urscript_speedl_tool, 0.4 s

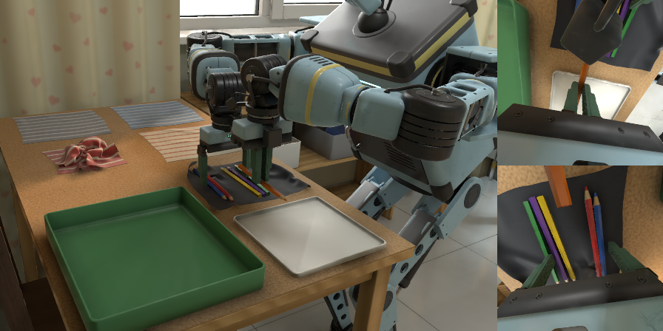R -31 484 1053, 1 100 -1, -86 1 -52, 101. L 45 418 914, 2 100 0, 85 -1 52, 10. Base. Camera 506, 2 40 92, 100 -5 0

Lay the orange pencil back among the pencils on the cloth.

speedl(in_tool([0.000, 0.000, 0.001, 0.01, 0.00, 0.00]), a=5) # right
rq_move(35) # right
speedl(in_tool([0.000, 0.000, 0.000, 0.00, 0.00, 0.00]), a=5) # left
rq_move(238) # left
set_base([0.000, 0.000, 0.000])
